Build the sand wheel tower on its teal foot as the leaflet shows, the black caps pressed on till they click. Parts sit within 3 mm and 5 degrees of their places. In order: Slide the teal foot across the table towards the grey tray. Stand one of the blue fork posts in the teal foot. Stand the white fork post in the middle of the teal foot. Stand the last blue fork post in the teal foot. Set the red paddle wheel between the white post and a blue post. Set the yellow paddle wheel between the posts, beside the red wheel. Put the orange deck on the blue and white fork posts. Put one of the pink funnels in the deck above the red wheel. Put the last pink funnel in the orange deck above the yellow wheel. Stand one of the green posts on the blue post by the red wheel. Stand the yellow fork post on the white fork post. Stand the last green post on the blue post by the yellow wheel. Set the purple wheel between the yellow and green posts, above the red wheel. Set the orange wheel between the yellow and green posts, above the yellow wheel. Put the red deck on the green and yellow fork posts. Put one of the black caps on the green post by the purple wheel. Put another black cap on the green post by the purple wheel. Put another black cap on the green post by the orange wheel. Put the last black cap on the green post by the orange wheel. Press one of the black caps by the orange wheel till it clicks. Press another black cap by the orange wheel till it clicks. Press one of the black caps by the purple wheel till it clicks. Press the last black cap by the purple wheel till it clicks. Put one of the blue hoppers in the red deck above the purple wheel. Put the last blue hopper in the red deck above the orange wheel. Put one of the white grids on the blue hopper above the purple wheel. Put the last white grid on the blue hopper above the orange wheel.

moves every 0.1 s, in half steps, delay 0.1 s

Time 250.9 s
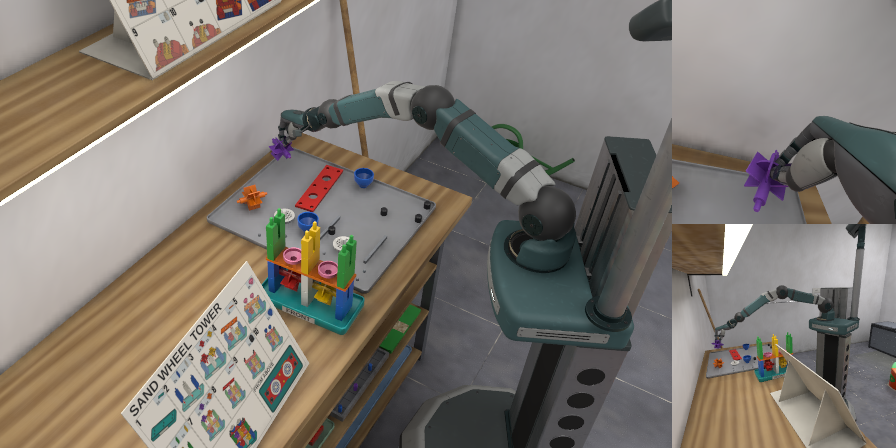C541 R475788678465593510453473584000t516540624i516554626m507544564e564706595

R526430514490522527500i501495498m500501501
R526432514490522527500
R526432514488522527500
R527432512488522527500
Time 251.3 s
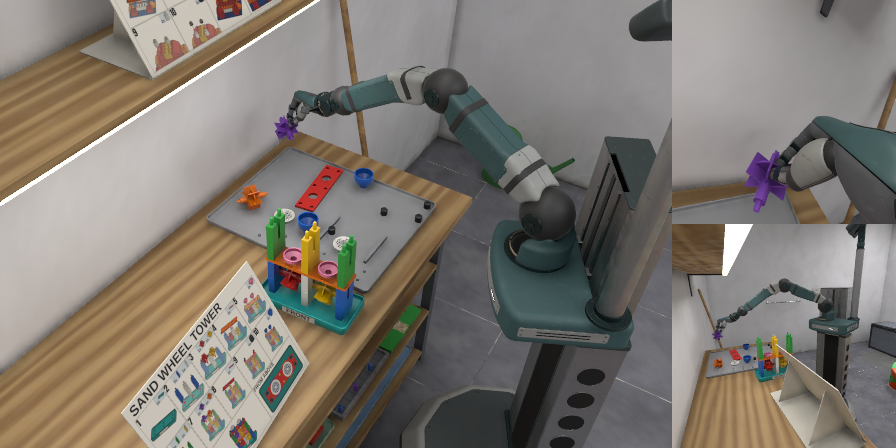C541 R479773681449585510473473592000t515539624i517553625m507545565e569695593

R527432512488520527500
R527432512490520527500
R527432512490520529500
R527432512488520528500
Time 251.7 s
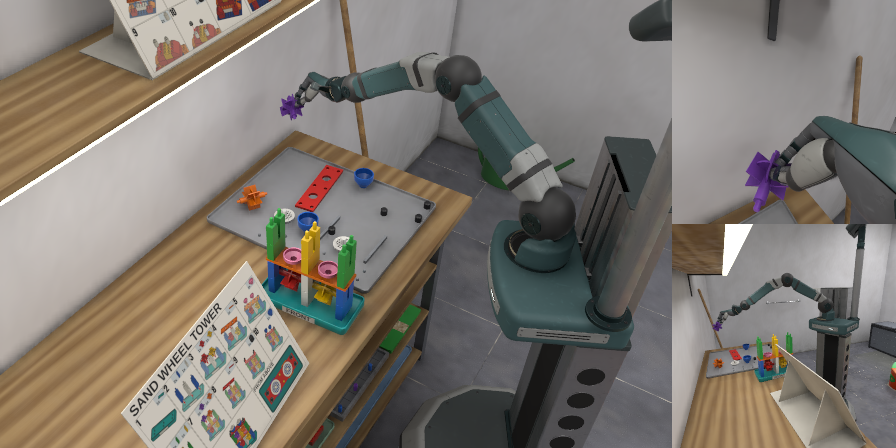C541 R484758683433574512492477597000t515539624i517553625m507545565e575686590

R527432512488518528500
R527434512490518527500t501505498
R525440510490516525500
R517452507493512521500
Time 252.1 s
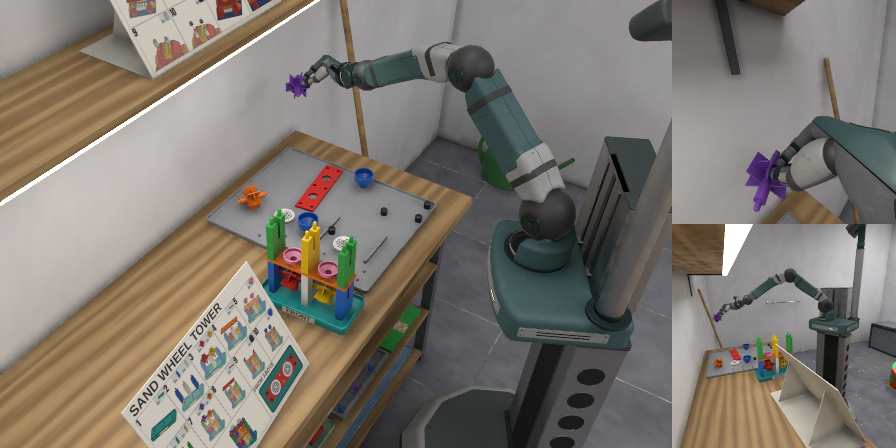C541 R489745686423562515507485599000t515540624i517553625m507545565e579681588

R512468504496508516500
R506484503
hold
R500500500500500500500
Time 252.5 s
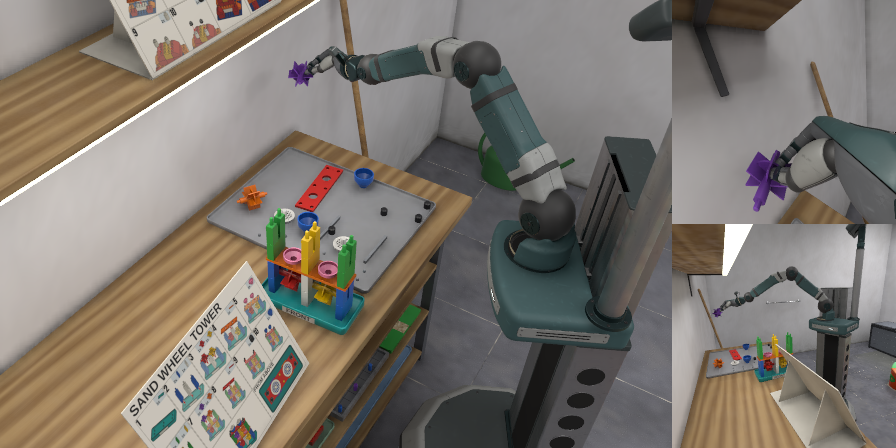C541 R491739686418555517513489598000t516539624i517553625m507545565e581677587

hold
R500500500
B499500505
B498500512
B497500522
R498500498 B497500531
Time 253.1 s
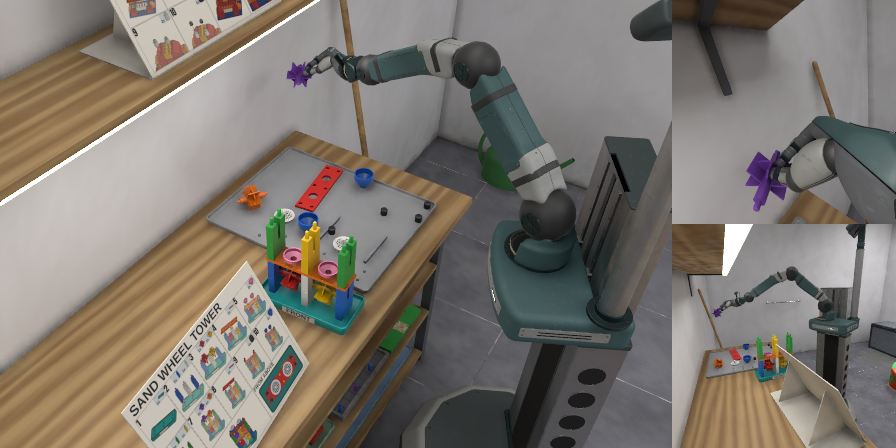C541 R489739684418555516512489599000t516539624i517553625m507545565e581677586

B496500540
B494500547
R500498498 B493500554
Rt502505499 B492500561
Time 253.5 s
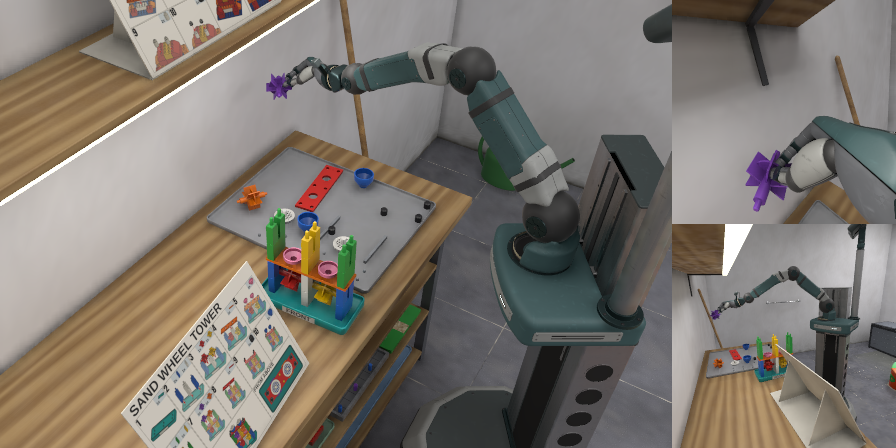C541 R475739667417555507500489599000t516539624i517553625m507545565e577678579

B491499567
B491499572
R501500498 B491499576
B490499579
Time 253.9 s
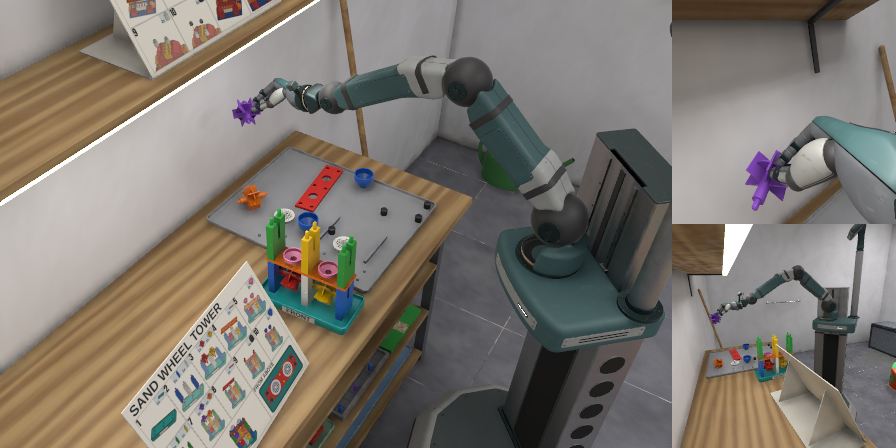C541 R456739633417555490481489598000t516539624i517553625m507545565e574677567

R498500499500500500500 B490499582
R500498500 B490499583
B489499584
B489499582
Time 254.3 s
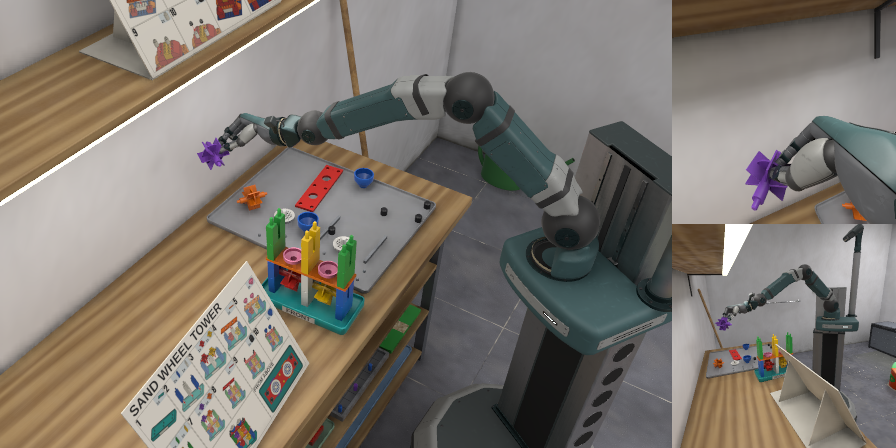C541 R442739587422555470458489590000t516539624i517553625m507545565e572678552

B490499582
B491499579
B491499575
B491499570
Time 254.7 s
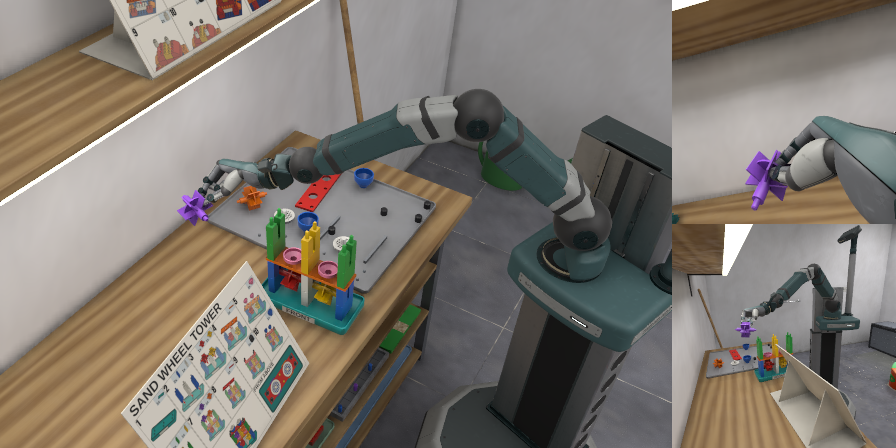C541 R440739540431555453438489577000t516539624i517553625m507545565e575678537

B492499565
R501500502 B493499559
B494499551
B494499544
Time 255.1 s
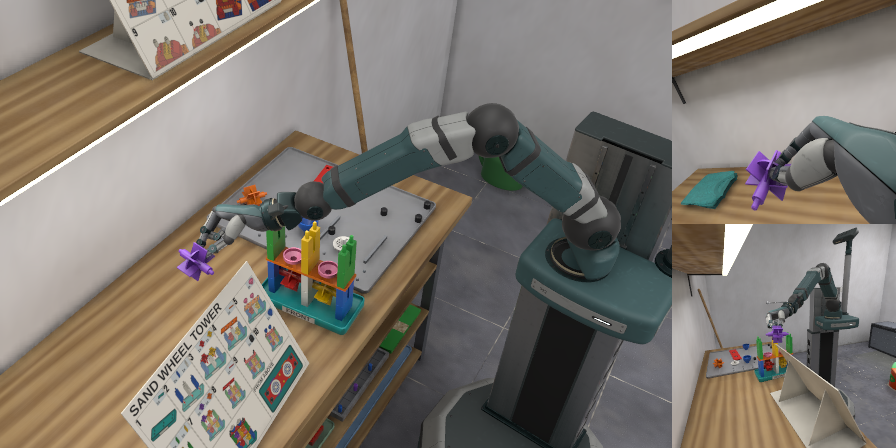C541 R447739502442555440424489564000t516539624i517553625m507545565e579678525

B495499536
R500498500 B497500528
R498500501 B498500519
R498500501 B499500510
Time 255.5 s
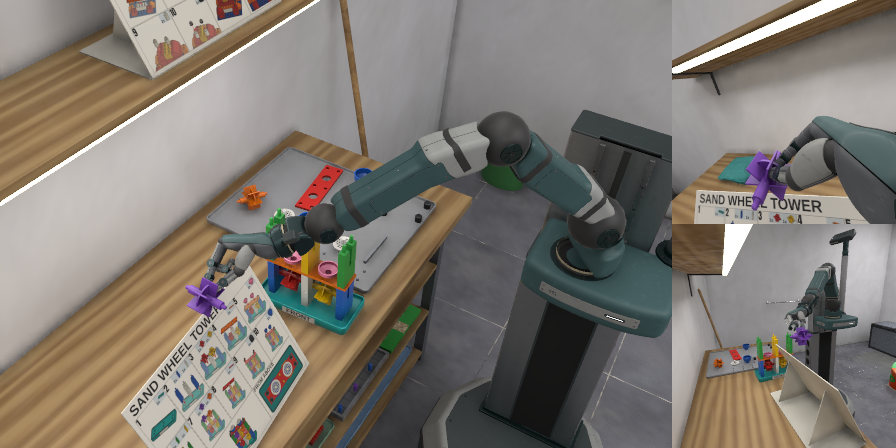C541 R454739481449555434417489554000t516539624i517553625m507545565e583678518

R499500502 B497500503
B491500500
B481500499
B471500498
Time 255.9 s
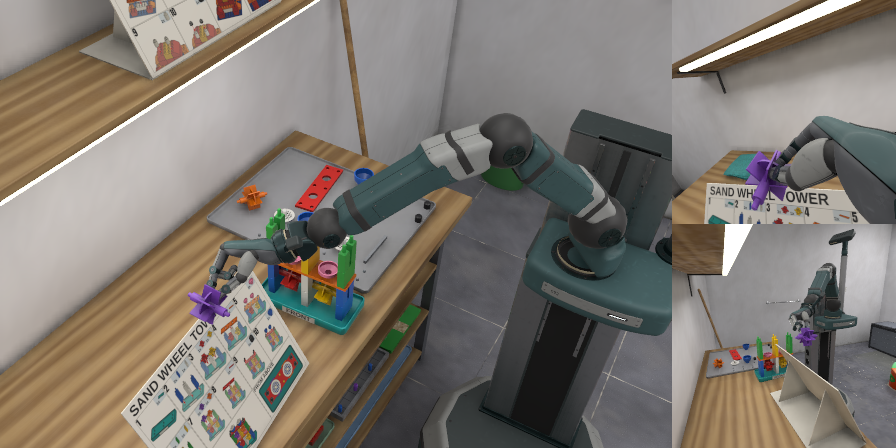C541 R455739479450555433416489553000t516539624i517553625m507545565e584678519

R504496505 B461500497
B453500497
B446500497
B441500498
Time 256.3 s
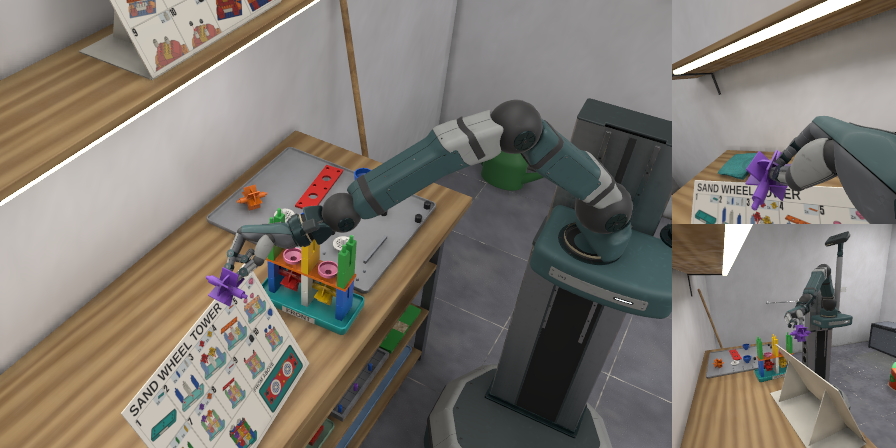C541 R465739496450555433416489553000t516539624i517553625m507545565e595678538

B435500498
B432500498
B430500498
B430500499
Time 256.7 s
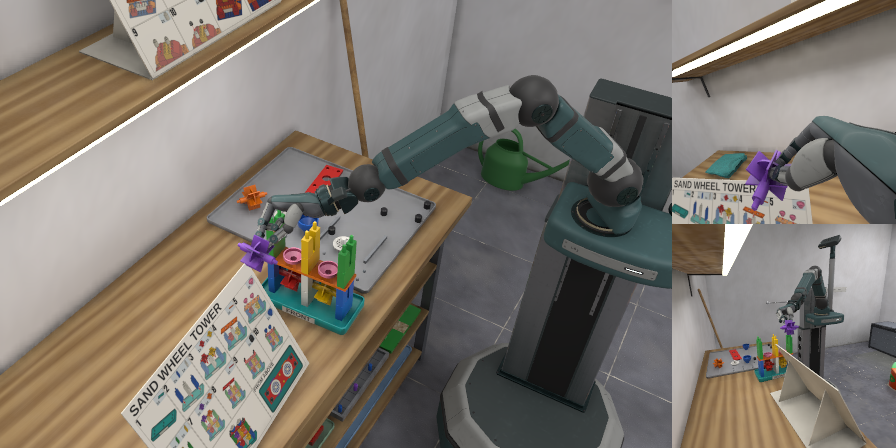C541 R476739517450555433416489554000t516539624i517553625m507545565e605678556

B431500499
B433500499
B437500499
B441501499
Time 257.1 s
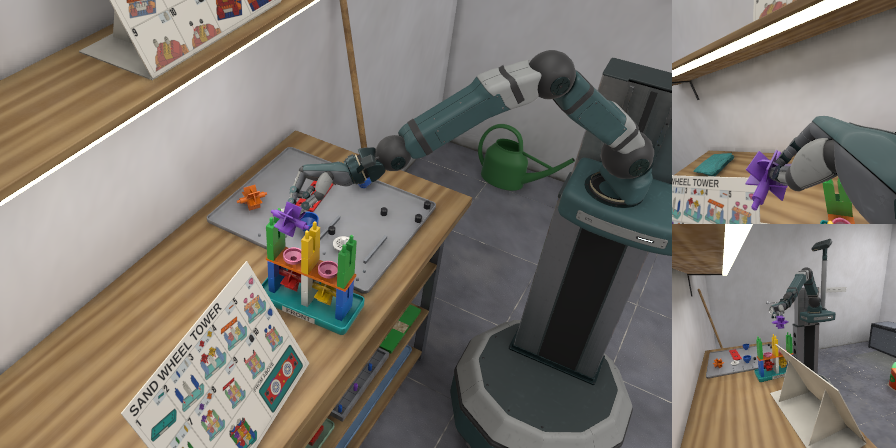C541 R491739543450555433416489554000t516539624i517553625m507545565e619678582

B448501499
B455500500
B464500502
B473500500
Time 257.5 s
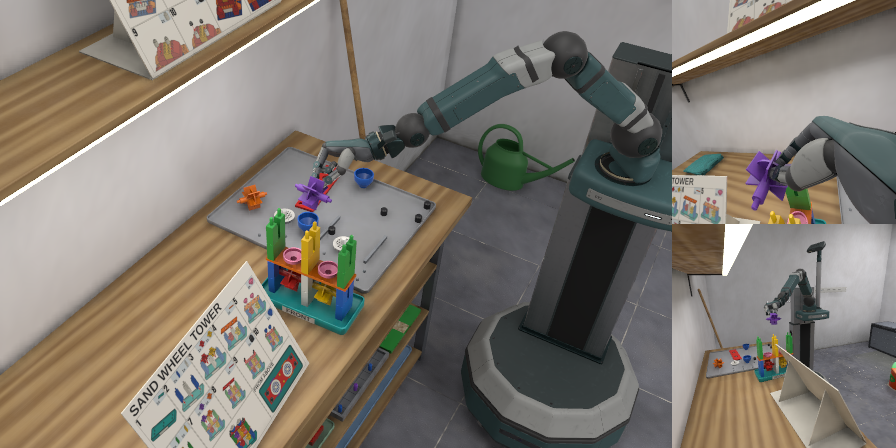C541 R502739564449555433417489554000t516539624i517553625m507545565e630677602

B483500499
B492500500
R499502496 B499500495
B501500484
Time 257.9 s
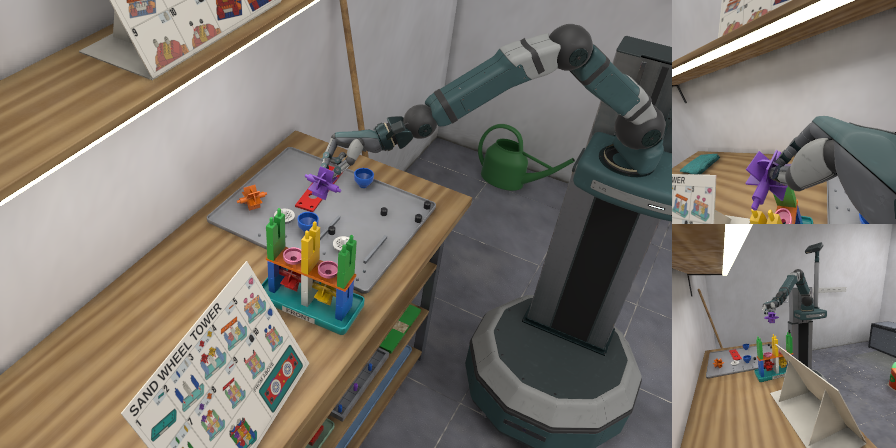C541 R506739571449555433417489554000t516539624i517553625m507545565e634677610

B500500470
R499498504 B500500457
R500498506 B500500446
R499500503500500500500 B500500436
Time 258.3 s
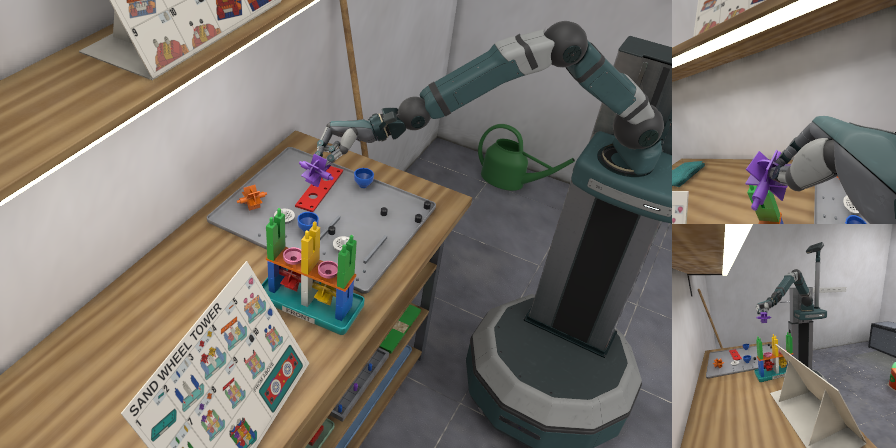C541 R501739587444555438421489561000t516539624i517553625m507545565e632678615

B500500429
B500500424
B500500424
B500500424
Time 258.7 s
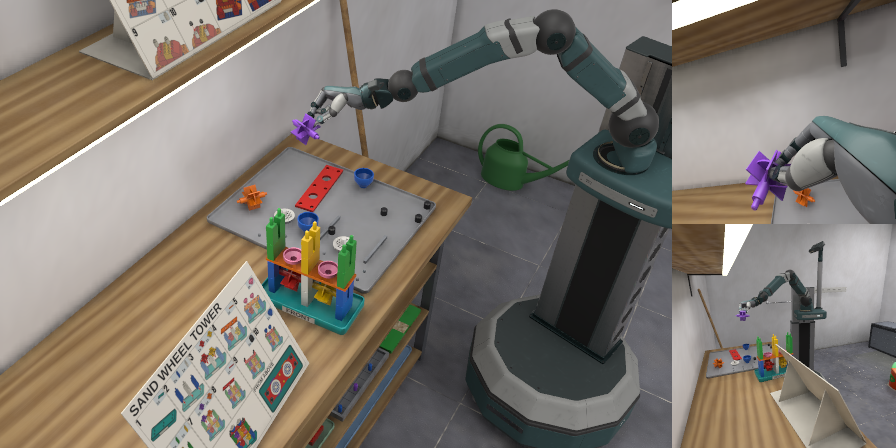C541 R495739629433555451435489575000t516539624i517553625m507545565e629678630

B500500427
B499500433
B499500441
B500500451
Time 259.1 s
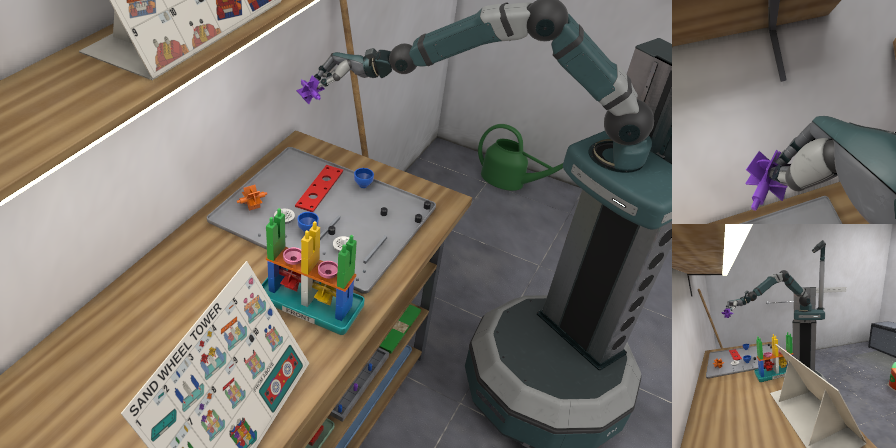C541 R499739678423555468455489589000t516539624i517553625m507545565e630678649

B500500462
R498500499 B500500476
R500500497 B500500490
R501498496
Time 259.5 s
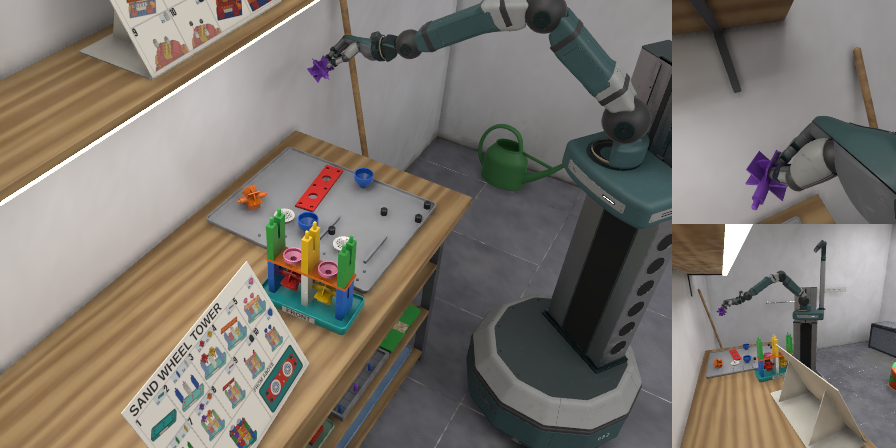C541 R504739698420555475464489592000t516539624i517553625m507545565e632678654

R500500497
hold
hold
hold
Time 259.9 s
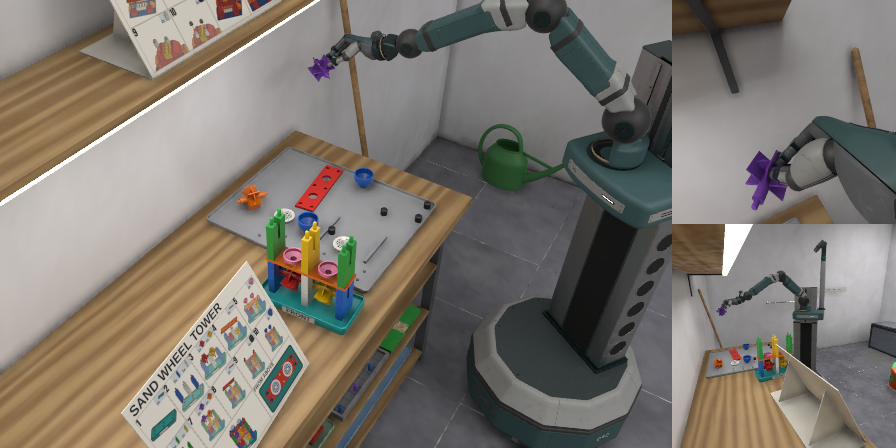C541 R504739698420555475464489592000t516539624i517553625m507545565e631678654

R490500480500498500500
R480502457500494500500
R470504431498490499500
R463504414498486499500
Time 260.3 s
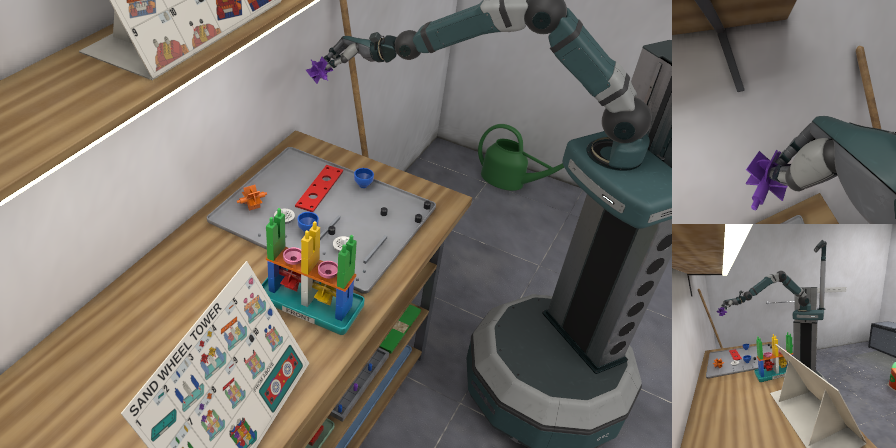C541 R502739693421555473461489592000t516539624i517553625m507545565e631678653

R461504402498486499500
R464504399498484499500
R466504396498484499500
R468504394498484499500
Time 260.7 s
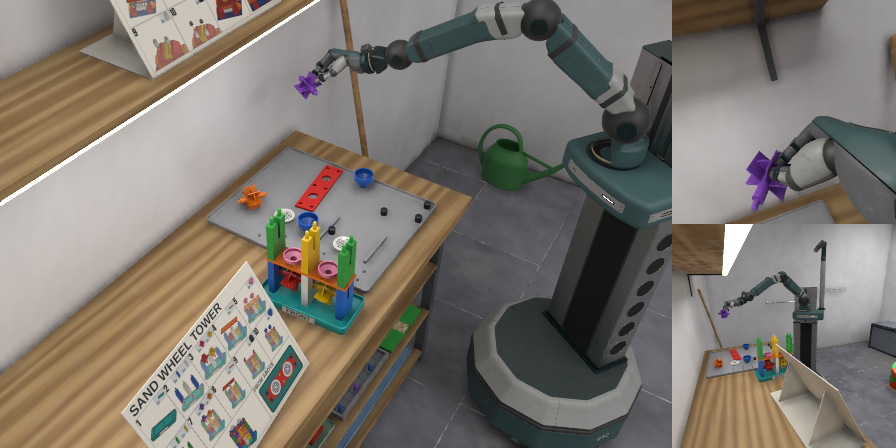C541 R495740674425555465452490587000t516539624i517553625m507545565e627680647

R470504394498484499500
R474504392498484499500
R478504390497484500500t501506498i500496499
R481504390497486500500
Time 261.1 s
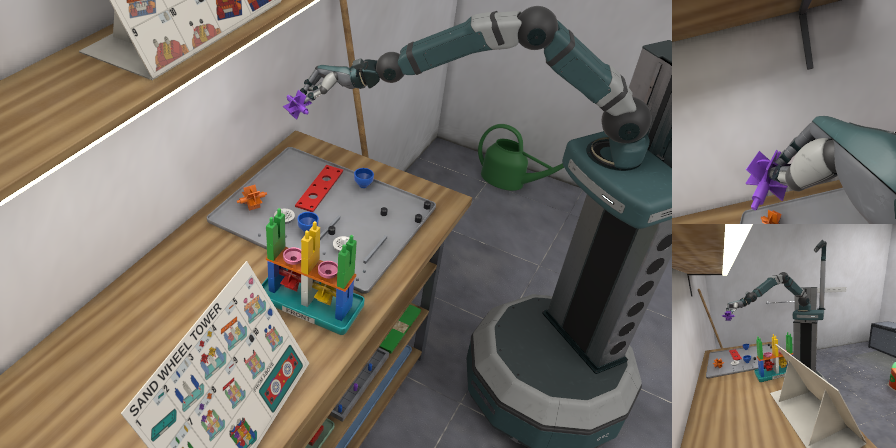C541 R488741652430556456443491581000t516539624i517553625m507545565e624682640

R483504391498484499500
R486504391498484499500i501495498
R490504389498484499500
R492504388498484499500
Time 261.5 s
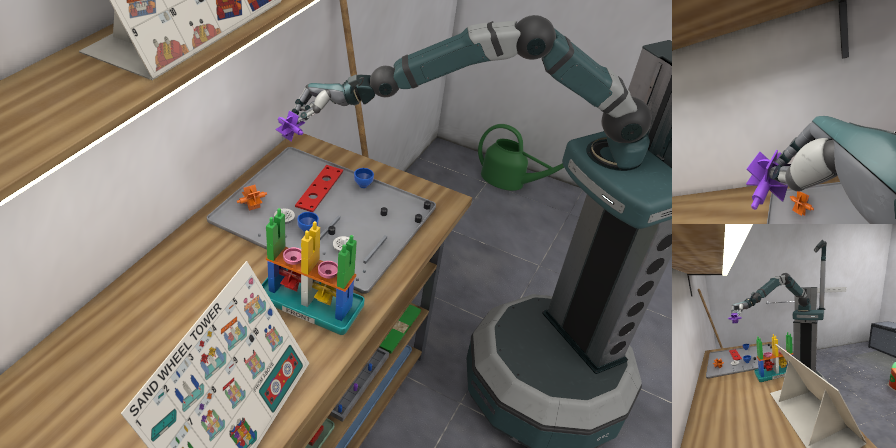C541 R485742625436556447433493574000t516540624i516554626m507545565e621685631

R497504389498486499500
R500504389498486499500
R504504390498484499500
R506504391498486499500
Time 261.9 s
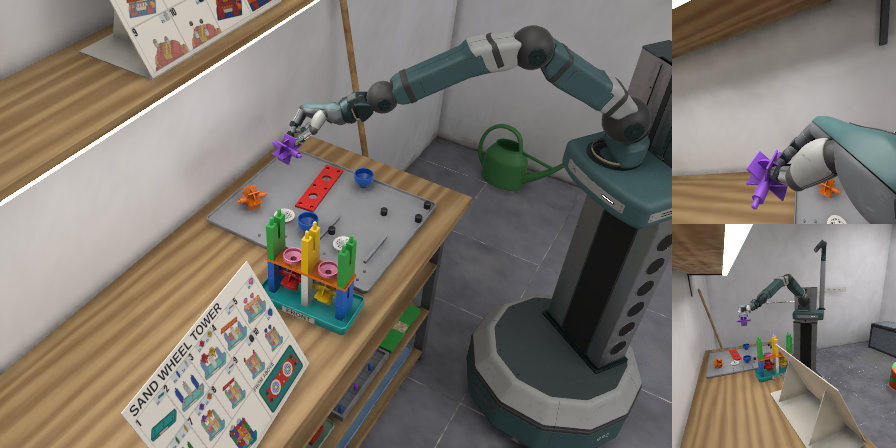C541 R484743605442556441426494567000t516540624i516554625m507545565e619687625

R508504390498486499500
R513506391498486499500
R514510400498486499500
R513518414500488500500
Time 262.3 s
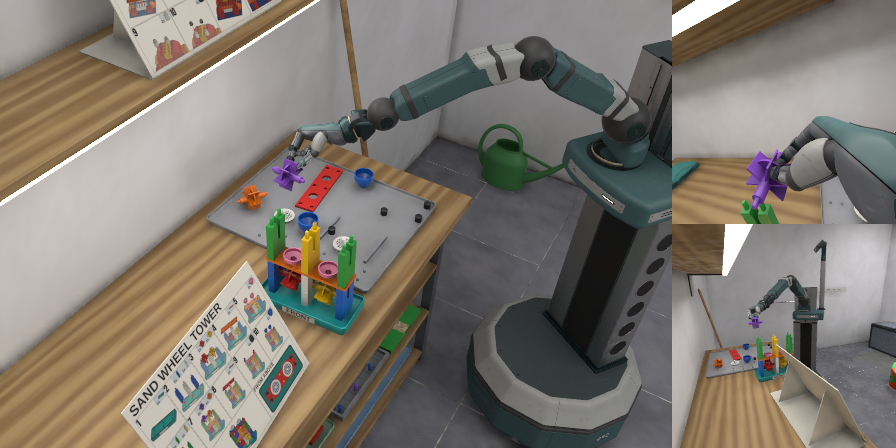C541 R486744582449556434419496559000t516540624i516554625m507545565e619689617

R509526446500492500500
R504530475
R502522491
R502510497
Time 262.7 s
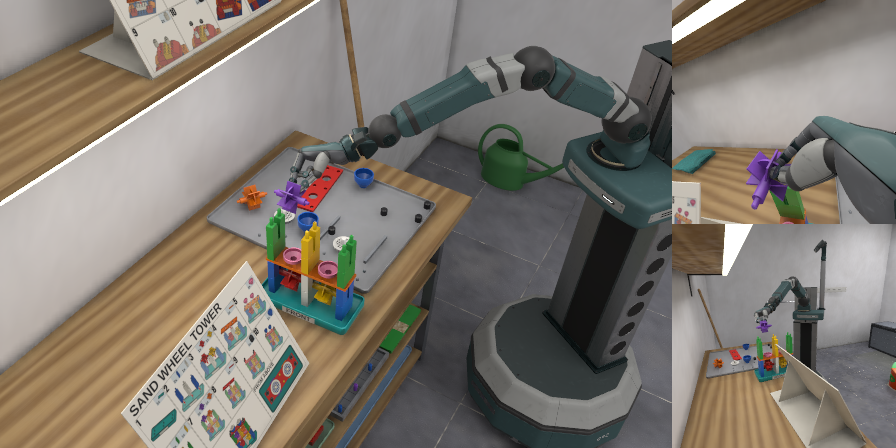C541 R488750569453556432416496554000t516540624i516554625m507545565e618693612

R501504498
hold
R500500500
hold
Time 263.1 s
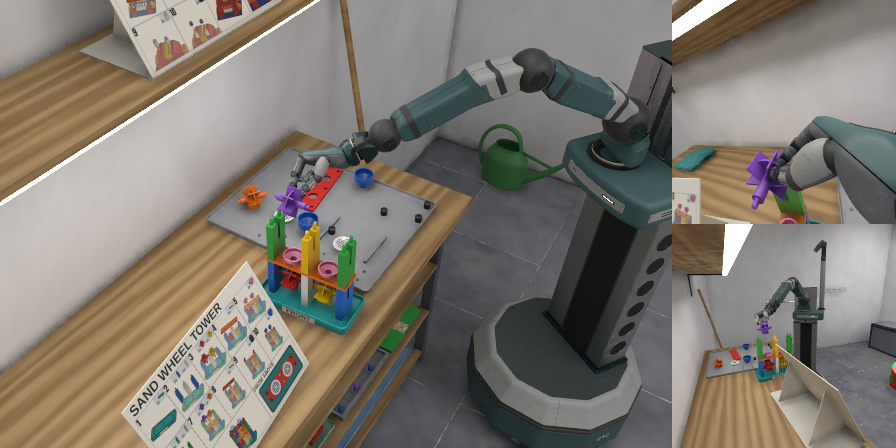C541 R488751569453556431416496554000t516540624i516554625m507545565e617693612

hold
hold
R501514496498500499500
R502528491497500500500
R501544488496500502500
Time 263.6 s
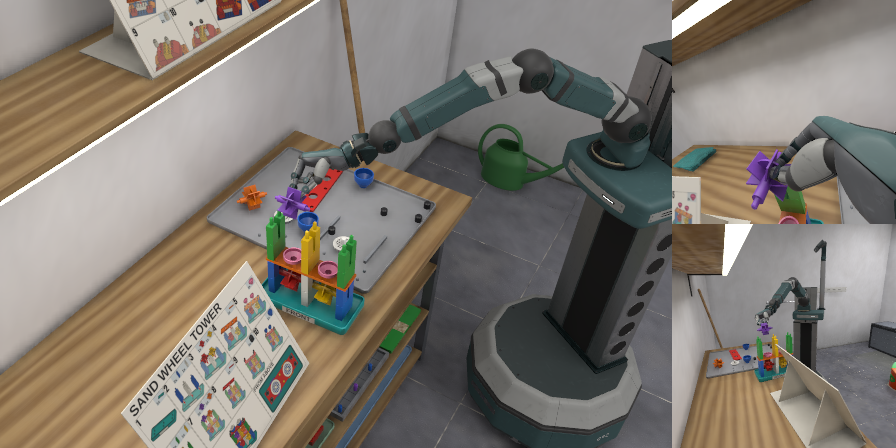C541 R488753569454556431416497554000t516540624i516554625m507545565e617694611

R503550490
R502542494497500500500
R501528498
R500514500
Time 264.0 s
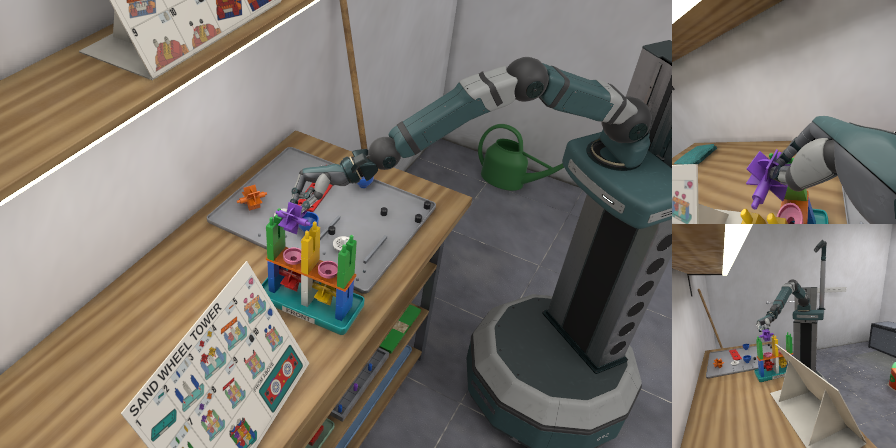C541 R489762567453554430416497554000t516540624i516554625m507545565e615699610

R500508500
hold
hold
hold
R500500500503498502500
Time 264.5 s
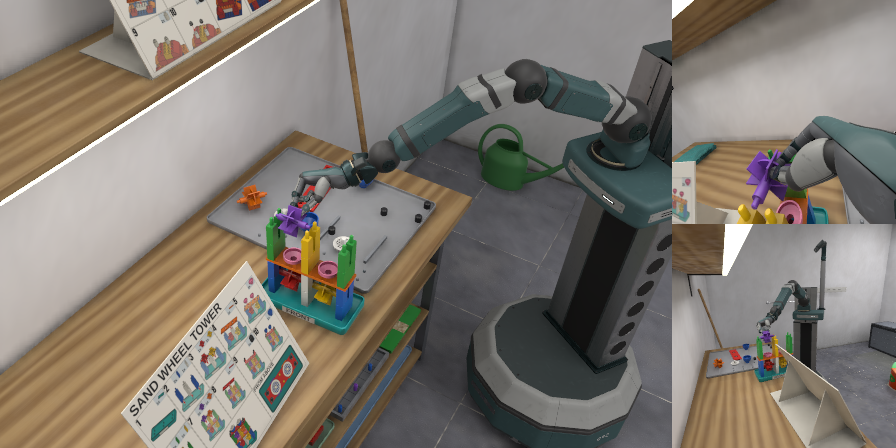C541 R489763567453554430416497554000t516540624i516554625m507545565e615699610

R501500498505498504500
R503498500508496503500
R503498500508496503500
R501498498505498504500
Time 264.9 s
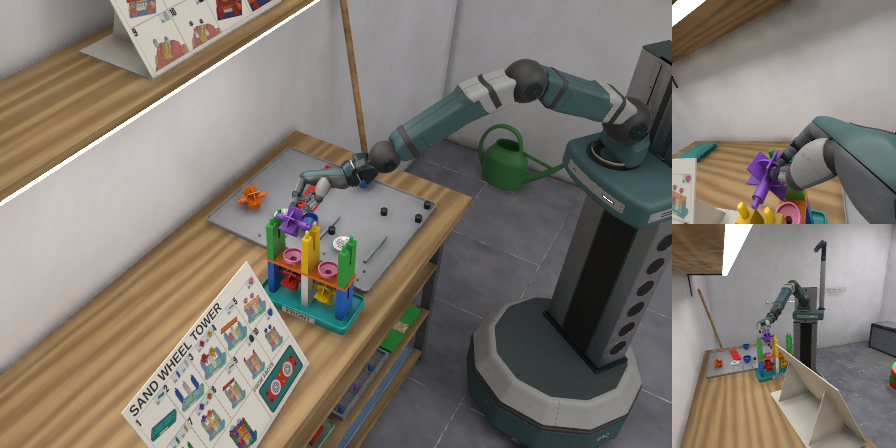C541 R489763567453556431415493552000t516540624i516554625m507545565e615699610

R501500498505498504500
hold
hold
Rt500505498i501494498
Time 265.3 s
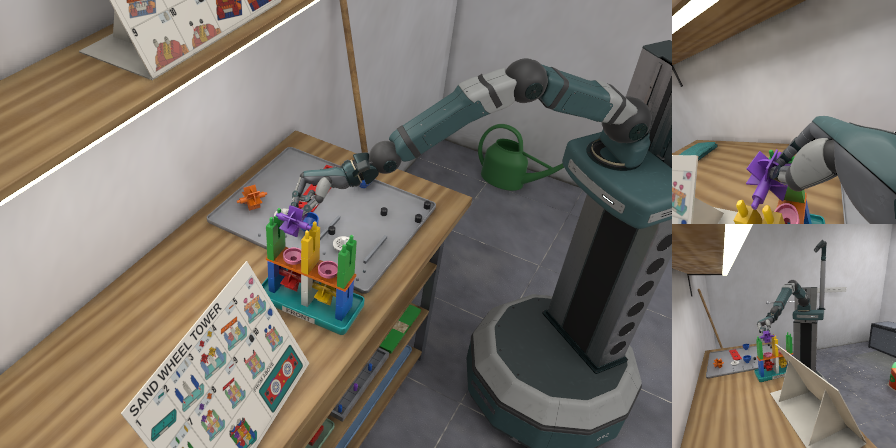C541 R489763566453556432414490551000t516540624i516554625m507545565e615699610

hold
hold
R500500500507496500500
R497498500513494503500
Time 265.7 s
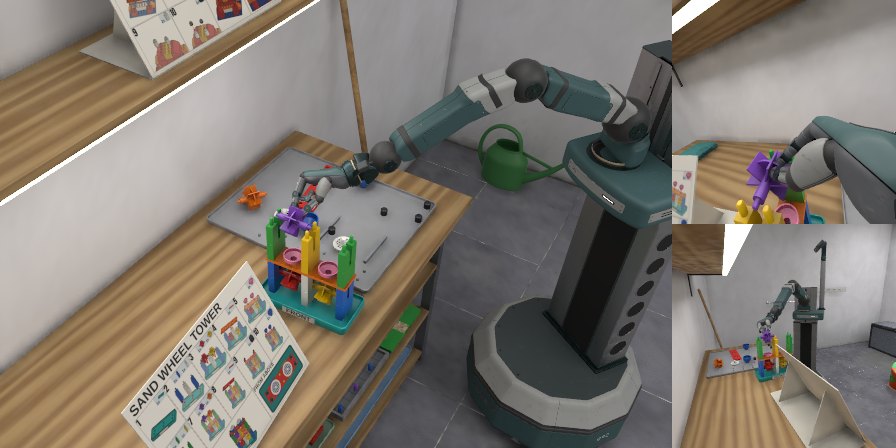C541 R489763566453557432414490550000t516540624i516554625m507545565e615699610

R496498499516494502500
R497502500514494501500
R500510500509496502500
R501516498
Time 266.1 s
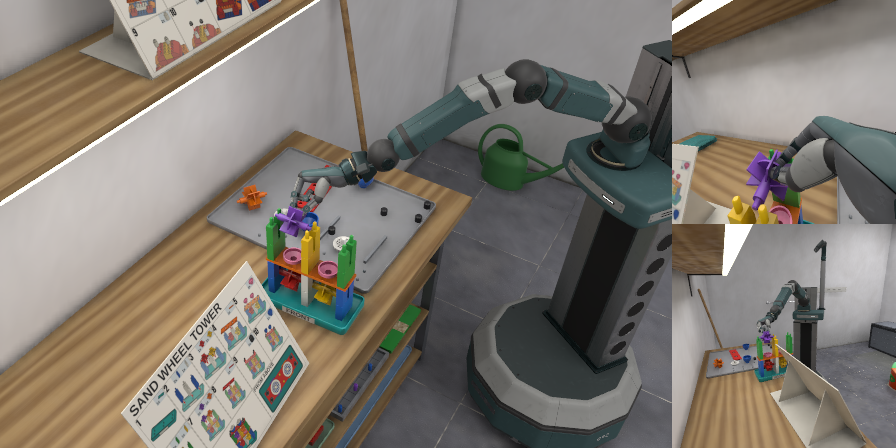C541 R489764567456563437412483545000t516540624i517554625m507545565e615700610

R501514498
R504506498
R504506498494502498500
R503508500488506496500
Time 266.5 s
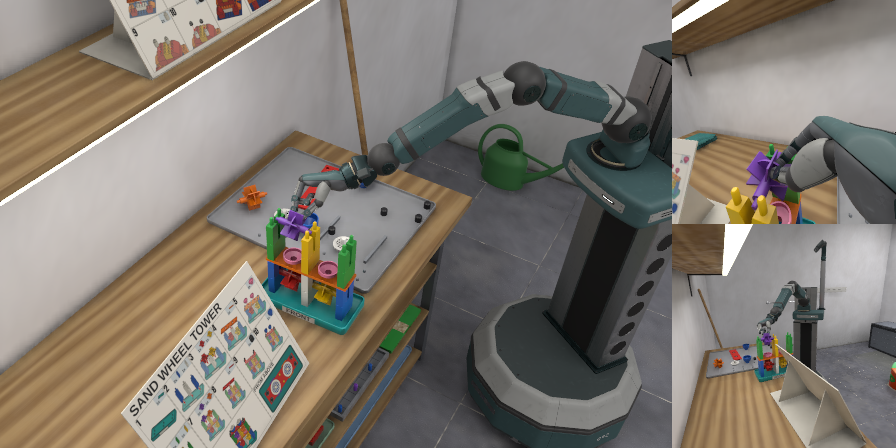C541 R489766566456563436412483545000t516540624i517554625m507545565e614700610

R500512500487506497500
R499514502490506497500
R499522502494504498500
R497530500
